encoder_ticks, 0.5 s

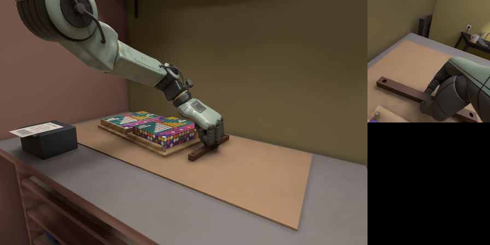R joints 16 26 49 -45 -70 119, 613 -304 28, 27 -17 -95, -42 -91 4, 5, tips 19 38 148, 21 71 149, 8 52 85, -13 49 75. Torso joints 820. Base. Camera -70 -377 296, 93 23 -28, 25 -97 4
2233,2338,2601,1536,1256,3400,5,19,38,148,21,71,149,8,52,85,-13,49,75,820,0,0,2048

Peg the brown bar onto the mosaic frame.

2232,2293,2774,1562,1176,3301,0,20,43,147,22,66,149,8,52,80,-13,50,71,820,0,0,2048
